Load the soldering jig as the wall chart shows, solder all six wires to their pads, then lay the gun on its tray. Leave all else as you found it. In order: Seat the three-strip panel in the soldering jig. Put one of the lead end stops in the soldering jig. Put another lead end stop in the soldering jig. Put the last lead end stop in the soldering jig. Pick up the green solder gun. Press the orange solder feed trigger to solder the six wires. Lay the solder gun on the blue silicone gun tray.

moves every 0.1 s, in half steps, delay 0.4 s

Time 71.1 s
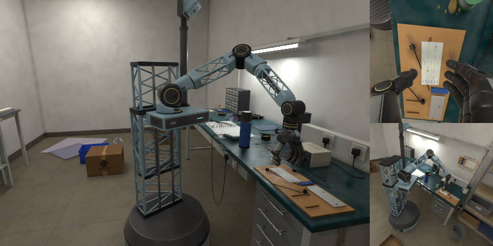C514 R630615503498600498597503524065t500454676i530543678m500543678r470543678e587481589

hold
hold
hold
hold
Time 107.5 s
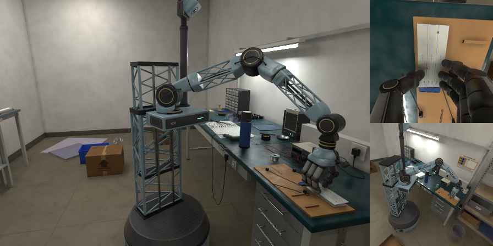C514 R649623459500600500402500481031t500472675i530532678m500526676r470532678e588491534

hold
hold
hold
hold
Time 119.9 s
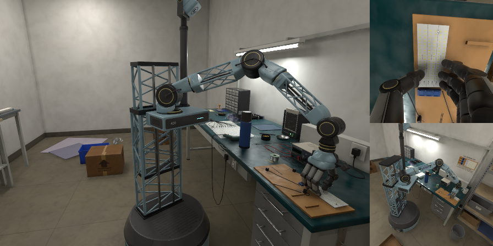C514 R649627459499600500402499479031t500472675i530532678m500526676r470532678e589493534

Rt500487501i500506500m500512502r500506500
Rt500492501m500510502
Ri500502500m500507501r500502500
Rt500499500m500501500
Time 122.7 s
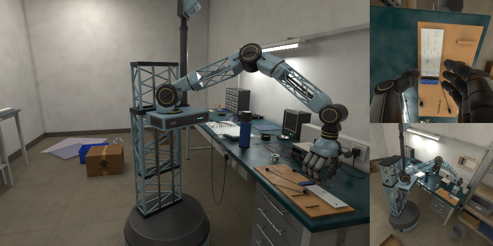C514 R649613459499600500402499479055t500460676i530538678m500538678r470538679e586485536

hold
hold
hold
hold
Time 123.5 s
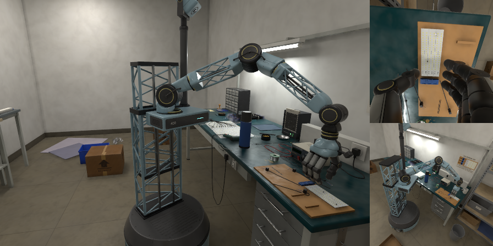C514 R649613459499600500402499479055t500460676i530538678m500538678r470538679e586485536

hold
hold
hold
hold
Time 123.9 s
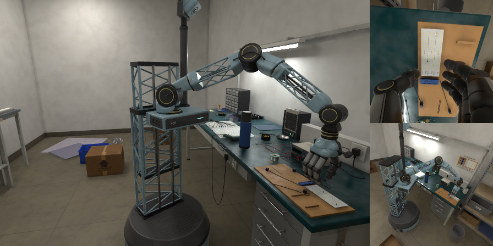C514 R649613459499600500402499479055t500460676i530538678m500538678r470538679e586485536

hold
hold
hold
hold
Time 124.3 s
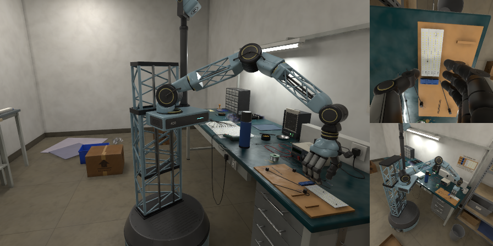C514 R649613459499600500402499479055t500460676i530538678m500538678r470538679e586485536

hold
hold
hold
hold
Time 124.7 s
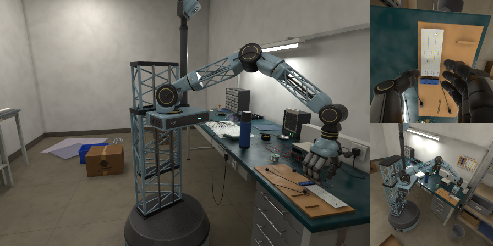C514 R649613459499600500402499479055t500460676i530538678m500538678r470538679e586485536

hold
hold
hold
hold
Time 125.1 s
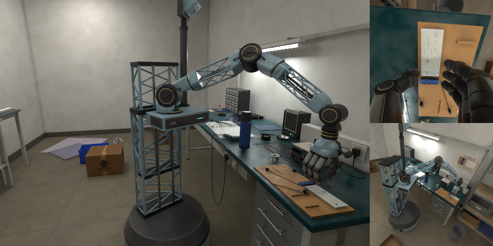C514 R649613459499600500402499479055t500460676i530538678m500538678r470538679e586485536

hold
hold
hold
hold
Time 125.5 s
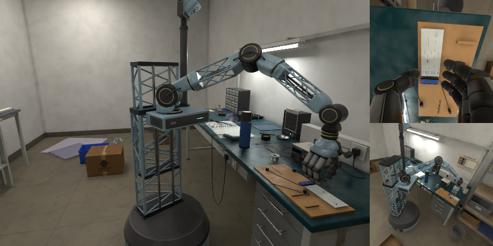C514 R649613459499600500402499479055t500460676i530538678m500538678r470538679e586485536

hold
hold
hold
hold
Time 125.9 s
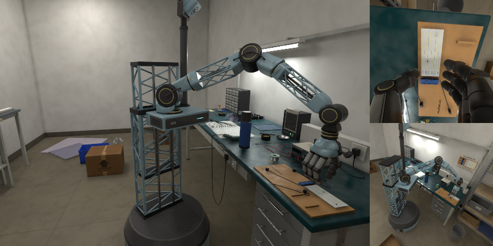C514 R649613459499600500402499479055t500460676i530538678m500538678r470538679e586485536

hold
hold
hold
hold
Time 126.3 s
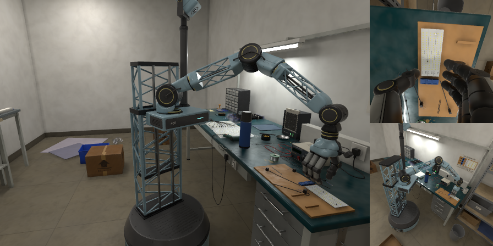C514 R649613459499600500402499479055t500460676i530538678m500538678r470538679e586485536

hold
hold
hold
hold
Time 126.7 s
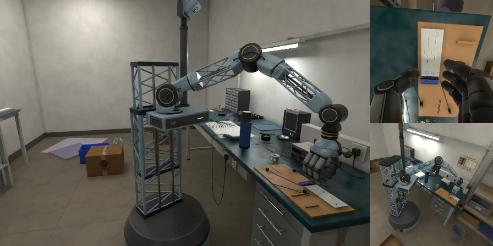C514 R649613459499600500402499479055t500460676i530538678m500538678r470538679e586485536

hold
hold
hold
hold
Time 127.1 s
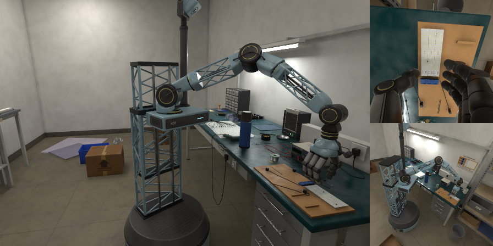C514 R649613459499600500402499479055t500460676i530538678m500538678r470538679e586485536

hold
hold
hold
hold
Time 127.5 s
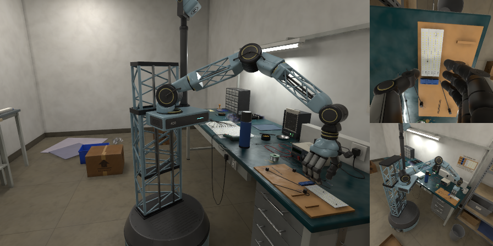C514 R649613459499600500402499479055t500460676i530538678m500538678r470538679e586485536

hold
hold
hold
hold
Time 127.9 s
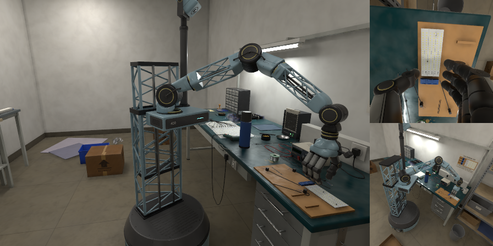C514 R649613459499600500402499479055t500460676i530538678m500538678r470538679e586485536

hold
hold
hold
hold
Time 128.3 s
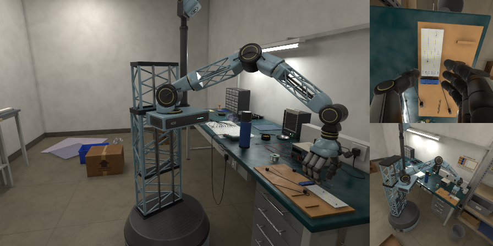C514 R649613459499600500402499479055t500460676i530538678m500538678r470538679e586485536

hold
hold
hold
hold
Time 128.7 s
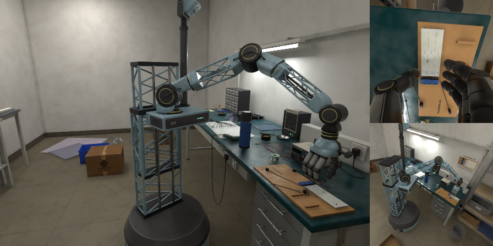C514 R649613459499600500402499479055t500460676i530538678m500538678r470538679e586485536

hold
hold
hold
hold
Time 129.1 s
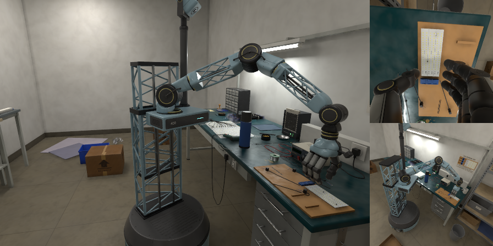C514 R649613459499600500402499479055t500460676i530538678m500538678r470538679e586485536

hold
hold
hold
hold
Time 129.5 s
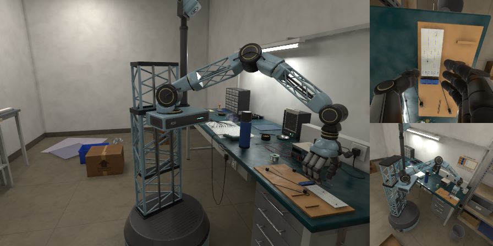C514 R649613459499600500402499479055t500460676i530538678m500538678r470538679e586485536

hold
hold
hold
Rt500497502i500506501m500503501r500506501
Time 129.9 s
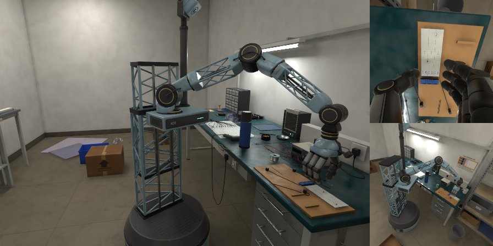C514 R649613459499600500402499479055t500460676i530538678m500538678r470538679e586485536

Rt500483505i500524503m500517504r500524503
Rt500469505i500561495m500535503r500561494
Rt500457500i500575481m500540500r500575480
Rt500464497i500553481m500536496r500553481
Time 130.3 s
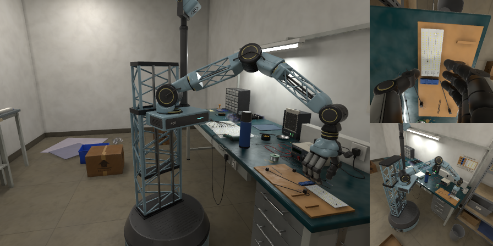C514 R649613459499600500402499479056t500460676i530539679m500538679r470539679e586485536

Rt500476495i500529482r500530482
Rt500486496i500512491m500510497r500512491
Rt500492497i500508493r500507494
Rt500496498
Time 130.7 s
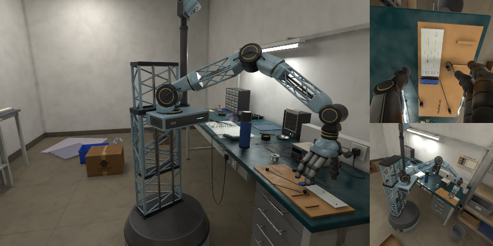C514 R649613459498600500402499479145t500417679i530615665m500585680r470615665e586485536

hold
Ri500504496r500501499
hold
hold
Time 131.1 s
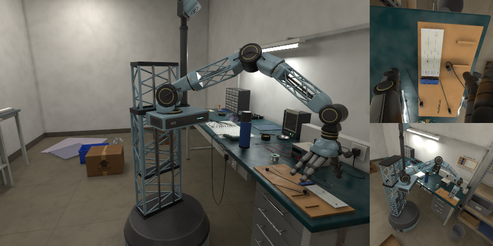C514 R649613459499600500402499479152t500408676i530622659m500590678r470624658e586485536

hold
hold
hold
hold
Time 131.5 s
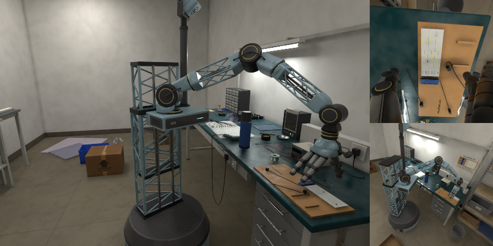C514 R649613459499600500402499479152t500407676i530622660m500590678r470624657e586485536

hold
hold
hold
hold
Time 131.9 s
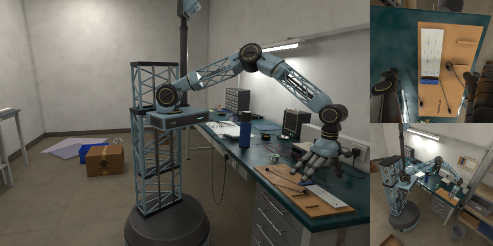C514 R649613459499600500402499479152t500407676i530622660m500590678r470624657e586485536

R498490507500494500500t500502500i500503497m500498500e501494512
R498480515500486500500t500506500m500495500e502490527
R498480530500476500500t500509500m500492500e497480532
R497486540500468500500t500510500m500490500e493474527
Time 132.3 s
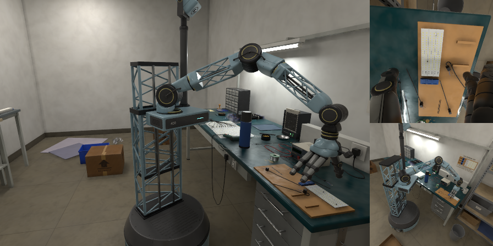C514 R649613459499600500402499479152t500407676i530622660m500591678r470624657e586485536

R498492542500462500500t500510500m500490500e490470522
R496498543500460500500t500509500m500490500e496480528
R499498540500460500500t500507500m500490500e502488535
R499500540500460500500t500506500m500489500e500488527
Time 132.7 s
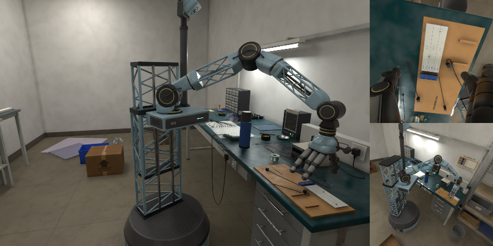C514 R649609465499600500407499463142t500416676i530621660m500581678r470624657e586481542

R498500536500458500500t500506500m500489500e492482517
R497500532500460500500t500507500m500489500e491482513
R497498534502460499500t500508500m500489500e499490523
R498498536502460499500t500508500m500489500e500492527
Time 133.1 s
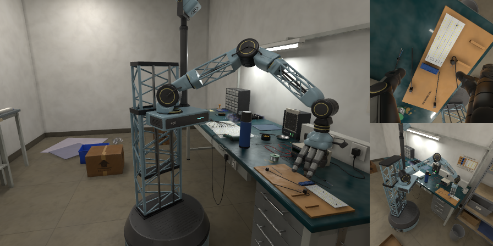C514 R649609474499600499422499437120t500425676i530621660m500569678r470624657e585477548

R498500534500460500500t500508500m500489500e495486518
R496500530500460500500t500509499m500489495e493484510
R499498532500460500500t500509499m500488490e498490521
R499500534500460500500t500509500m500489486e499494525
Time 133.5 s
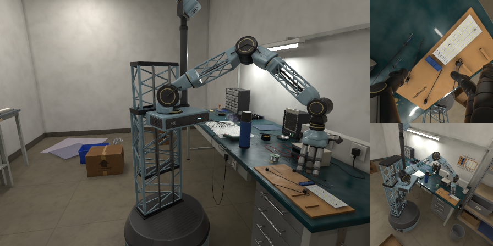C514 R648609481500600500445500416099t500433677i530621660m500555678r470624657e584475552

R499500534500460500500t500509500m500490487
R497500532500460500500t500509499m500490491
R497498532500460500500t500510494m500490496
R498500536500458500500t500511489m500490499
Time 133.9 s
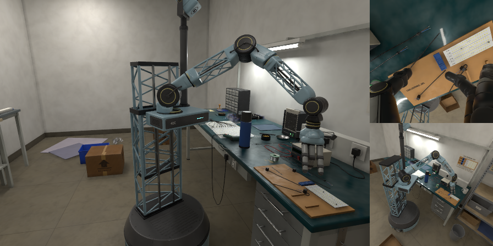C514 R648609488500600499473500404073t500443676i530621660m500539669r470624657e583472556

R498502536500460500500t500511485m500495500
R498504536500460500500t500511487m500495500
R499506538502460499500t500510492
R497508538502460499500t500508497
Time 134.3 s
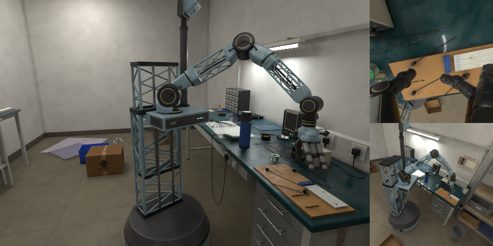C514 R648609495500600499503499400049t500455671i530621660m500527660r470624657e581468557

R497512534500464500500t500506500
R497516532500470500500t500505501
R499520525501476502500t500502500
R498520515500482500500t500503499i500503497m500497498r500499501
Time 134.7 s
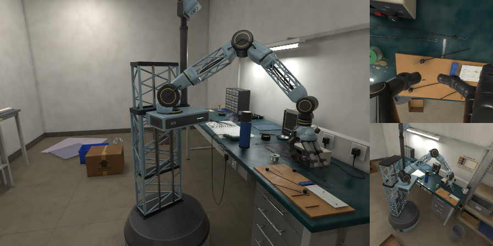C514 R647611503501600500533500406031t500468658i530621660m500523660r470624657e579465558

R501520510500488500500t500501500i500504496m500500499r500501500
R499518504500492500500i500504496m500499500
Rt500502499i500503497m500497499r500497502
R498504499t500502500i500505496m500501501r500499500
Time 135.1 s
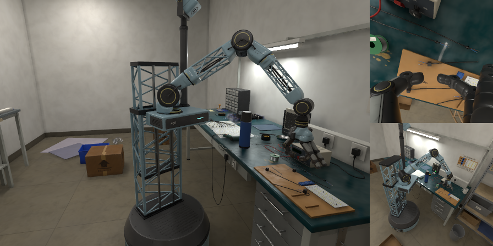C514 R647615509500600500551500414026t500472658i530621661m500522660r470624657e579466558

Rt500502500i500503497r500503497
R500500500r500503497
Rt500501500i500505496
Ri500503497r500503497
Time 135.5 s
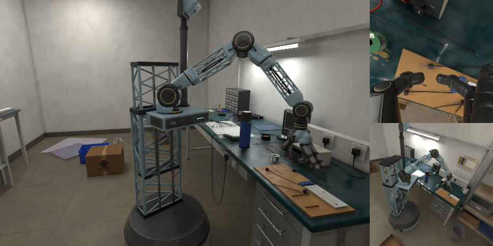C514 R647617509500600500554500416023t500474658i530620661m500520659r470620661e580467557

Rr500503497
Ri500505496r500503497
Ri500505496
Rr500503497
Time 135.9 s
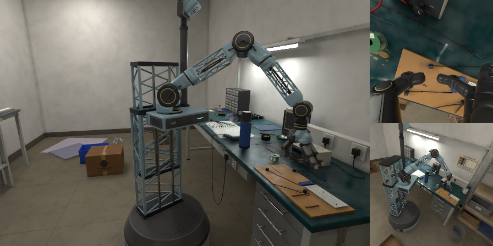C514 R647617509500600500554500416024t500475658i530621661m500522660r470618662e580467557

Ri500503497r500504496
Rr500505496
Rr500506495
Rr500505496
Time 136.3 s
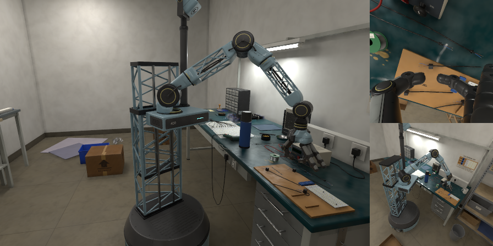C514 R647617509500600500554500416024t500475658i530623659m500522660r470616664e580467557

Rr500505496
Rr500505496
Rr500505496
hold
